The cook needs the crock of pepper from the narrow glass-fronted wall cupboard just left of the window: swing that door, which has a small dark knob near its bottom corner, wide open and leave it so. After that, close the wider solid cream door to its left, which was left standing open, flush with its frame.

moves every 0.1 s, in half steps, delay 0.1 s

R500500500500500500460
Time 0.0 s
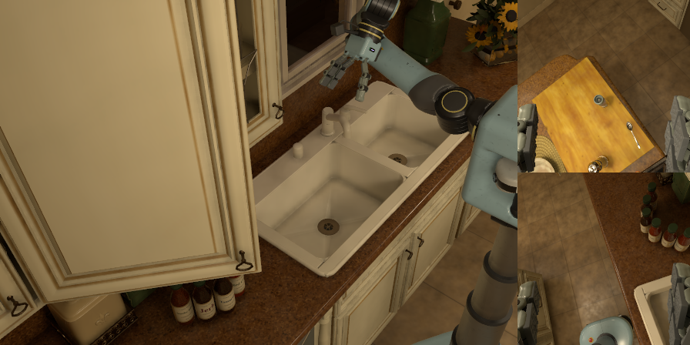C543 R536704535455575451448523582104e563718618 L702694346443575466480527594104e765691428

R490506502502508501460
R478516505506518502460
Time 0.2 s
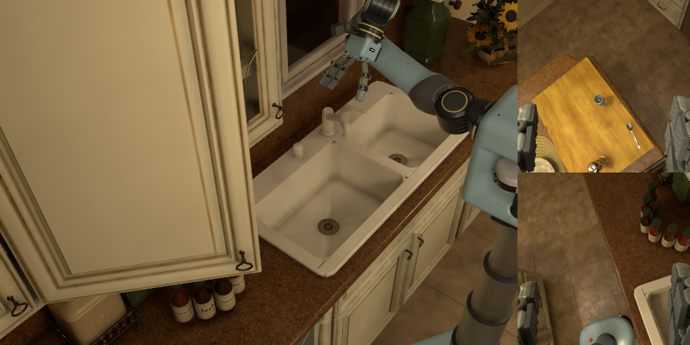C543 R536704535455575451448523583101e563718618 L702694346443575466480527594104e765691428

R464524510510528503464
R459530513513536506500
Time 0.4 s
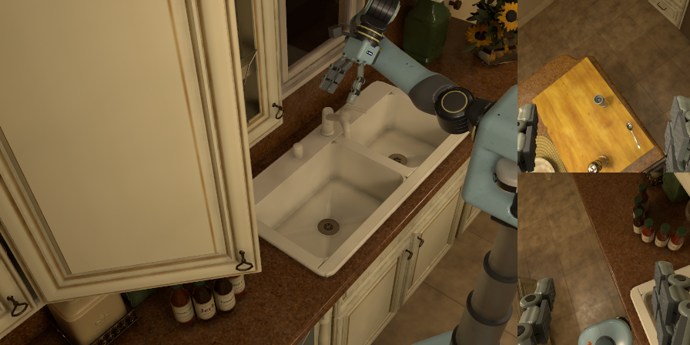C543 R532707536450576459457519588070e563716618 L702694346443575466480527594104e765691427

R459530519515538504500
R461530523516538503500
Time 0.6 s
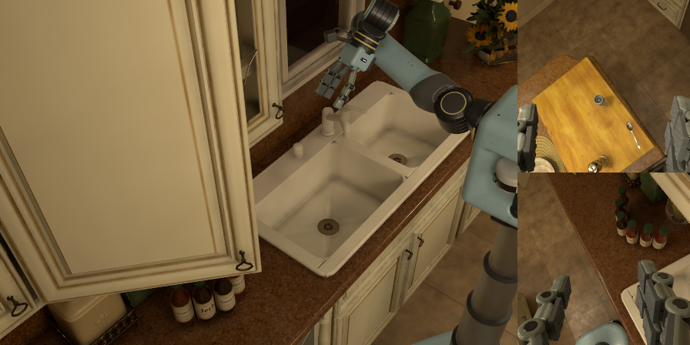C543 R527710537444577470469514594061e565713618 L702694346443575466480527594104e765691427

R463528527514538501500
R465528528514540501500
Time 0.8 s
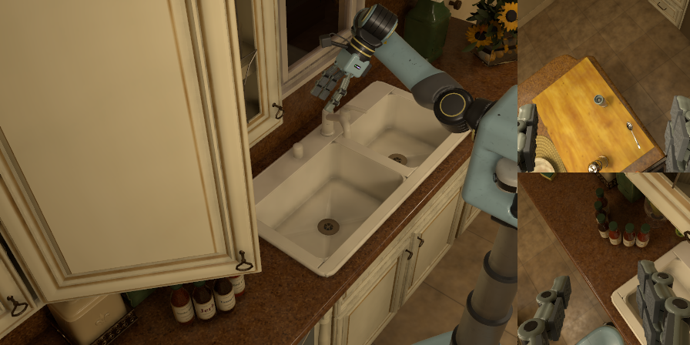C543 R524713540440578482482508598061e567708618 L702694346443575466480528594104e765691427

R466528529514540498500
R468528531514540498500
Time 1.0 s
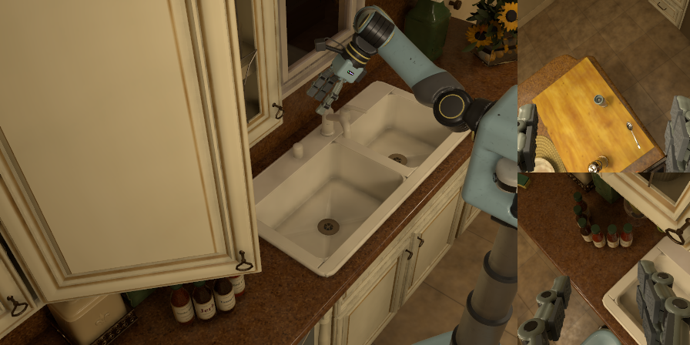C543 R521715542439579492493505600061e568706618 L702694346443575466480528594104e765691427

R469526532514538498500
R469528532514538498500
